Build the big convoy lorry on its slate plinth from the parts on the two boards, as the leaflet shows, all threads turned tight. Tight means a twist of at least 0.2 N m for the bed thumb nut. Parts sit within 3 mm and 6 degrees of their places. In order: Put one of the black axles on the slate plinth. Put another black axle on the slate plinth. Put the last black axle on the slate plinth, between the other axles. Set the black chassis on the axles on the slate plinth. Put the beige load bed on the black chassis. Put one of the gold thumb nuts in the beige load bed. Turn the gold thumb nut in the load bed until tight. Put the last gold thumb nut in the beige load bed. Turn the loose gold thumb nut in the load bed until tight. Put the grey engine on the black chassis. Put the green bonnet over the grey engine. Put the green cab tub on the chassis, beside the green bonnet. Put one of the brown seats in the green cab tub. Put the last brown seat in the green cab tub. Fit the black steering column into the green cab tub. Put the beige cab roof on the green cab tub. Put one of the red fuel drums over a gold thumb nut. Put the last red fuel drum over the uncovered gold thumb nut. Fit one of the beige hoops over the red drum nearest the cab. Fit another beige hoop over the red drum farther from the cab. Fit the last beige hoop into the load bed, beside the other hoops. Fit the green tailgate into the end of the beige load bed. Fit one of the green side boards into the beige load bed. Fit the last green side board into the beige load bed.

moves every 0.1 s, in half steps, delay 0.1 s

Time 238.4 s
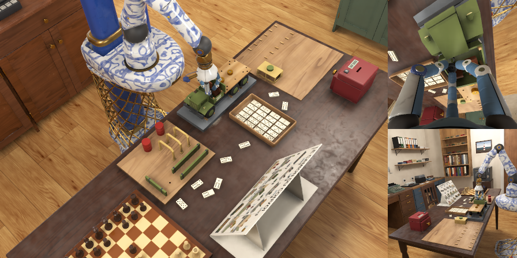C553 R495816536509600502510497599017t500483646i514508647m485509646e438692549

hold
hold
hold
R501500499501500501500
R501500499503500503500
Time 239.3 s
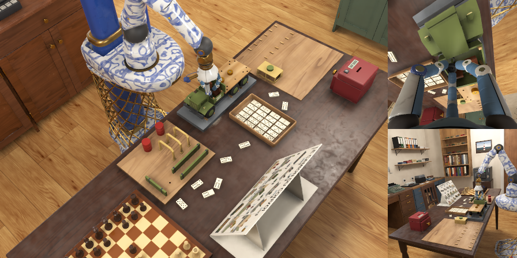C553 R495816536508600503511496599017t500483646i513507646m485509646e438692547

R500506500
R500506500
R500506500
R500500500
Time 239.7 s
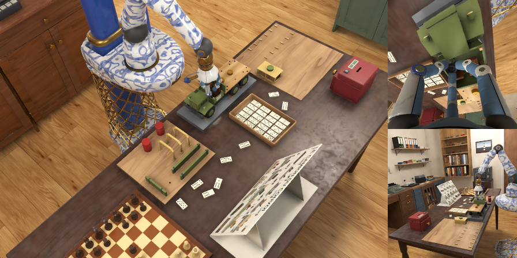C553 R495817536508600503510496599017t500483646i513507646m485509646e439693547

hold
hold
Ri495495498m506496498
hold
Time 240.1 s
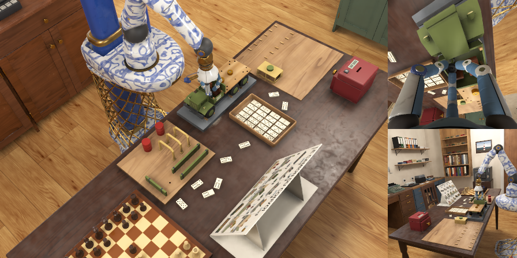C553 R495817536508600503510496599017t500483646i513507646m485509646e439693547

hold
R501498501499500499500
R503496500
R503498500500500497500
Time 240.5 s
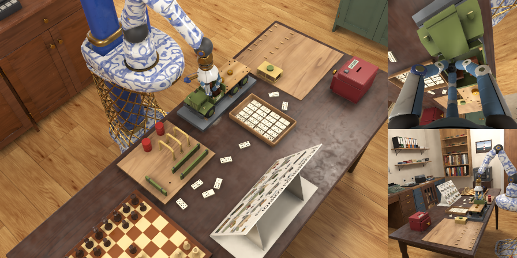C553 R495817536508600503510496599018t500483646i514507647m485509647e439692548

hold
hold
hold
R500498500
hold
